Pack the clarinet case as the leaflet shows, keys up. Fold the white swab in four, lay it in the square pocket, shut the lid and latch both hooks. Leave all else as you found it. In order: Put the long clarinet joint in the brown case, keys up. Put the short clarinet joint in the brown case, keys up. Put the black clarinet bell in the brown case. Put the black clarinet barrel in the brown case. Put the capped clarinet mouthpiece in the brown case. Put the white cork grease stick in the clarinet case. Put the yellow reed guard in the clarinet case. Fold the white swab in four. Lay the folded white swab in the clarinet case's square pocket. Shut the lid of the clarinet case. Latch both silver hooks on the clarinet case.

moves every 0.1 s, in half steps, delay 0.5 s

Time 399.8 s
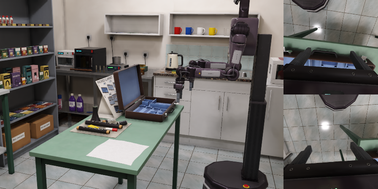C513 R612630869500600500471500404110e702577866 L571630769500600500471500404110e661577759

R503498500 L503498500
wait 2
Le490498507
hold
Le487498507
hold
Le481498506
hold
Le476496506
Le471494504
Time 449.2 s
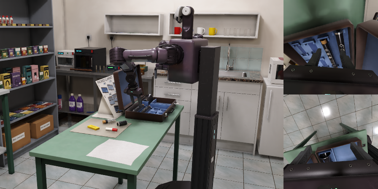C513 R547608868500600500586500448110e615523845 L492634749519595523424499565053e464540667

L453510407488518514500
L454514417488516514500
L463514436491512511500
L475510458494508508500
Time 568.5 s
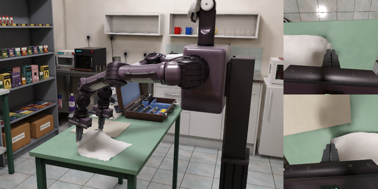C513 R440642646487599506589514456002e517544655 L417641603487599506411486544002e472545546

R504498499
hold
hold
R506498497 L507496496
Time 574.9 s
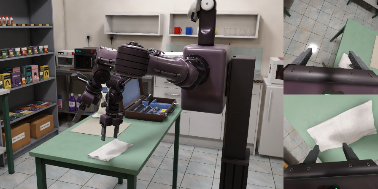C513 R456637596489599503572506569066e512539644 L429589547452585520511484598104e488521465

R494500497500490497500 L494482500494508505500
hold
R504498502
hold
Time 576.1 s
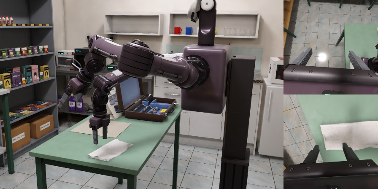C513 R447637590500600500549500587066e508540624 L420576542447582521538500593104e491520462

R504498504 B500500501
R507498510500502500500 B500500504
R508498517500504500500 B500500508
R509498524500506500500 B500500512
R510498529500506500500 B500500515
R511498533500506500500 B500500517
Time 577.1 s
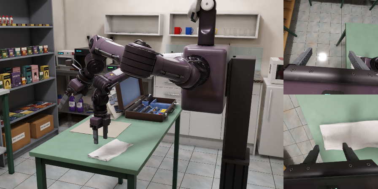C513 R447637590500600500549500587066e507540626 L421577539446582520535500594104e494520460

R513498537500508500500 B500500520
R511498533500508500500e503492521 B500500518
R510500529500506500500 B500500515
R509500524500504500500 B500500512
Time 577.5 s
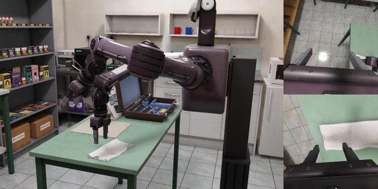C513 R447637591500600500549500587066e503539632 L423577529445582517529500596104e501520454

R506500519500504500500 B500500509
R505498512 B500500505
hold
R503498503
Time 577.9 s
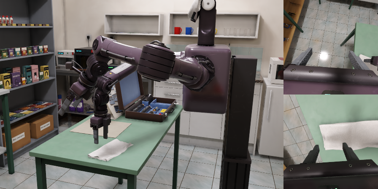C513 R447637590499600500549500587066e500537634 L425577519444582513524500597104e507520450

hold
hold
R498520489501500499493
R494544476503500497500
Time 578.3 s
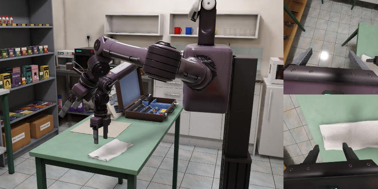C513 R448637591500600500549500587066e500537635 L426577516444582512521500598104e509520449

R493558471503500497493
R493562474504500499500
R498558486
R502548496500500500493
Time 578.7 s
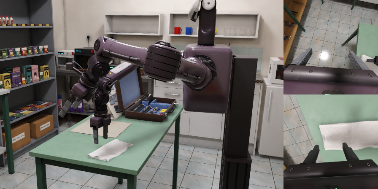C513 R447637591500600500549500587066e500537635 L426577516444582512521500598104e509520449

R503536503
R504524504499500501493
R503510503501500501493
R504502502501500501500
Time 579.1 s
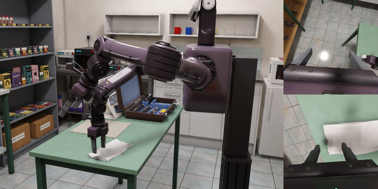C513 R445649585502600503549497587059e499546622 L426577516444582512521500598104e509520449

R504502502500500500493
hold
R504502504500500500495
hold
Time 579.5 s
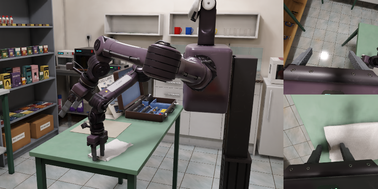C513 R445658584502600503549497587052e500552618 L426577516444582512521500598104e509520449

R506502503500500500493
R506502503
R504502502500500500493
hold
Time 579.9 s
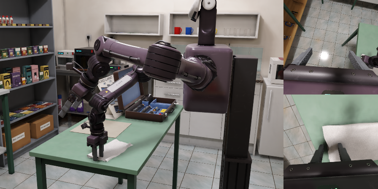C513 R445658584502600503549497587035e500552618 L426577516444582512521500598104e509520449

R504502499500500500493
hold
R506502500499500501494
R504502502
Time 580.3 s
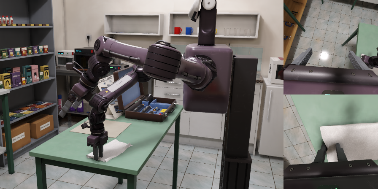C513 R445658585502600503549497587028e500552618 L426577516444582512521500598104e509520449

R504502502500498500496
hold
hold
hold
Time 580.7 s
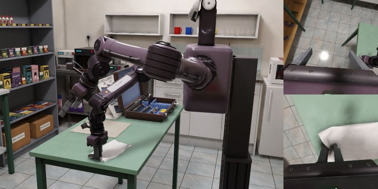C513 R445658584502600504549496587015e500552617 L426577516444582512521500598104e509520449

R504502502499500499497
hold
hold
R513482518496502504500
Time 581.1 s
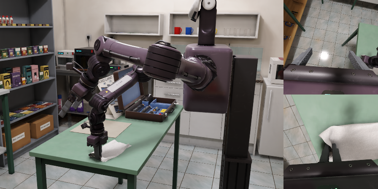C513 R445658584501600504549496587008e500552617 L426577516444582512521500598104e509520449

R523458534490502507500
R526438546486500508500
R528432548484500509500
R520454531488500505500
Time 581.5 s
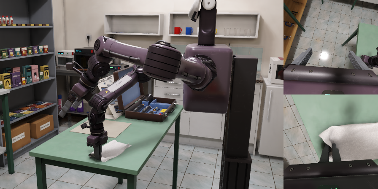C513 R445658584502600503548496587008e500553617 L426577516444582512521500598104e509520449

hold
hold
R500500497
hold
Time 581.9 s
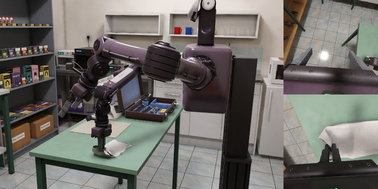C513 R450647593496600494549507587008e502543642 L426577516444582512521500598104e509520449

hold
R504498507
hold
hold
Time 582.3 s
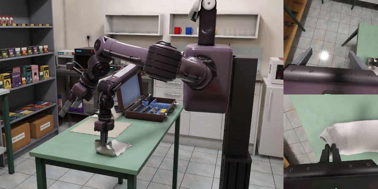C513 R450645594496600492549509587008e502542645 L426577516444582512521500598104e509520449

hold
hold
hold
R518476532491500505500e518482552
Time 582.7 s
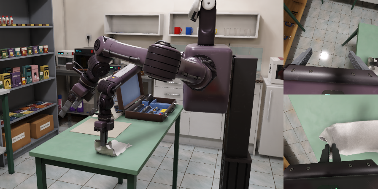C513 R450645594496600492549509587008e503542645 L426577516444582512521500598104e509520449

R534456558481500512500e549470610
R544464574475500515500
R545488576474500513500
R542514573477500513500
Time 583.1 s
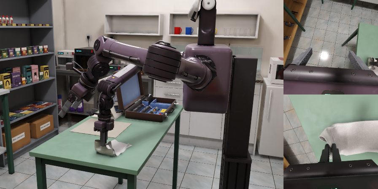C513 R450645594496600492549509587008e503542645 L426577516444582512521500598104e509520449

R538532565478500512500
R537540558480500510500
R534540555483500511500
R532540552484500509500
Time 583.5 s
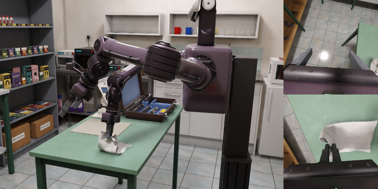C513 R457639606488597479547525585008e513538664 L426576516444582512521500598104e509520449

R529538549486500508500
R524534541488500505500
R517526528491500505510
R509512513e504502502
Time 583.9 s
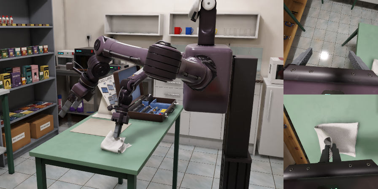C513 R465646620479591464544542579008e531543682 L426577516444582512521500598104e509520449

hold
hold
hold
hold
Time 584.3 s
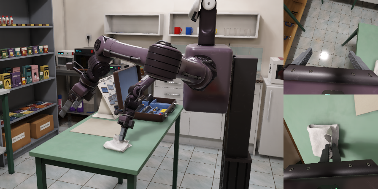C513 R471654630475586455542552575008e542547688 L426576516444582512521500598104e509520449

hold
hold
R503494503
R509474513
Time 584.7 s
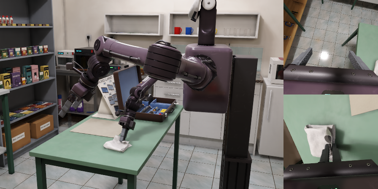C513 R471655631474585454541553574008e543548688 L426577516444582512521500598104e509520449

R512454519501500499540
R503448500512500492540
R490456474523500487529
R478468455529500484500
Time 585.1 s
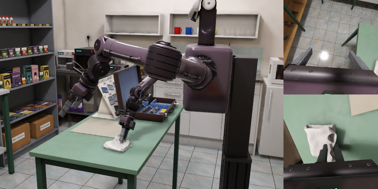C513 R471655631474585454541553574018e543547688 L426577516444582512521500598104e509520449

R473478446530500483500
R471482445529500484500
R473482446529500484500e399476419
R477482451529500484500
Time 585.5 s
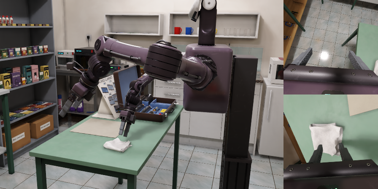C513 R472645632477588459543547577053e546543690 L426576517444582512521501598104e509520449

R479484454525500485500
R482486462520500490500
R487488474516500491500
R495494486509500495500
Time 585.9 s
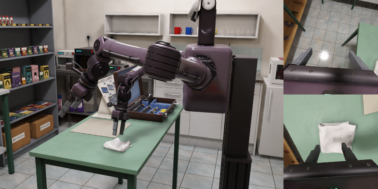C513 R466641621488597480548523585060e528539680 L425577516444582512521500598104e509520449

hold
hold
hold
hold
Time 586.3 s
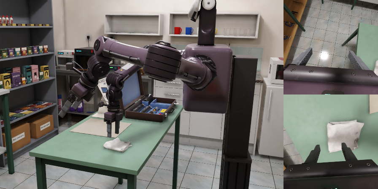C513 R461638612498600498549503587060e511535662 L426577516444582512521500598104e509520449

hold
R500500500
R500500500
hold
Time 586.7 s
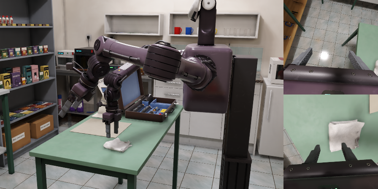C513 R460637610500600500549500587060e508535657 L426577516444582512521500598104e509520449

hold
R508532509501498499497
R514564515506498497500
R512580513
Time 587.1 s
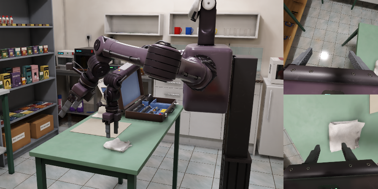C513 R460638610500600500549500587060e508535657 L426577516444582512521500598104e509520449

R505576509503500500500
R504558504
R504534502
R503514500
hold
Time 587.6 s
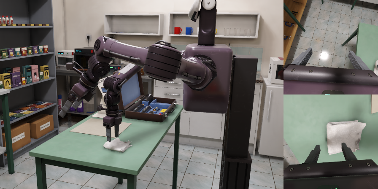C513 R461645612502600502549498587060e507539655 L426577516444582512521500598104e509520449

R501504501500500500493
hold
R501504501500502500493
hold
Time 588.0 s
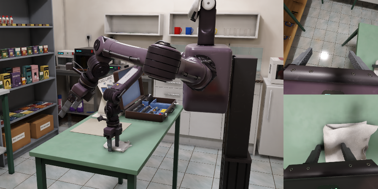C513 R461658613502600503549496587057e506546652 L426577516444582512521500598104e509520449

R504504502500500500493
hold
R504504502500500500493
hold
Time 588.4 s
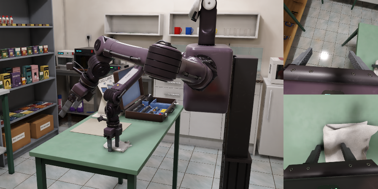C513 R461658613502600503548497587057e506547652 L426577516444582512521500598104e509520449

hold
R503504500500500500493
hold
R503504500497500500493
hold
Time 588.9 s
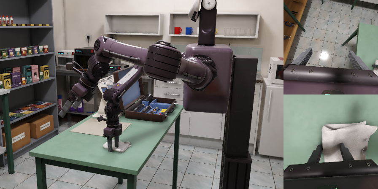C513 R461658613502600503549496587050e506547652 L426577516444582512521500598104e509520449

R504504499499500501493
hold
R504504499499500501493
hold
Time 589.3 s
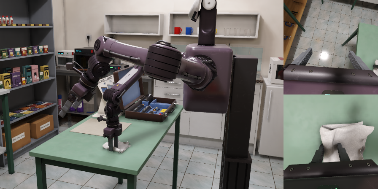C513 R461658613502600504549496587037e506547652 L426577516444582512521500598104e509520449

R503504500499500499493
hold
R504506499500500500496
R504504499499500501500
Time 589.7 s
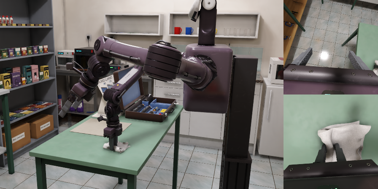C513 R461658613502600504549496587024e506547652 L426577516444582512521500598104e509520449

R504506502497500500497
R504506502
hold
hold
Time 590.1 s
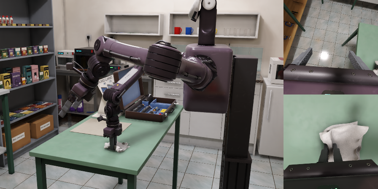C513 R461658613502600504549496587012e506547652 L426577516444582512521500598104e509520449

R504506502500500500497
hold
hold
hold
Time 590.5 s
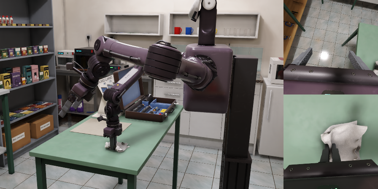C513 R461658613501600503549497587006e506547652 L426577516444582512521500598104e509520449

R507486507
R511466515497500500500
R513442520496500501500e517458536
R517428525496500501500
R521424532
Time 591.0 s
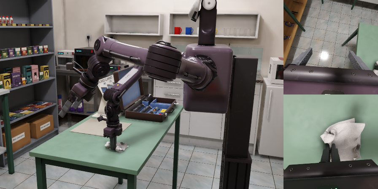C513 R461658613501600503549497587004e506547652 L426577516444582512521500598104e509520449

R524424538499500501500
R524424543
R523424549
R519430556499494499500
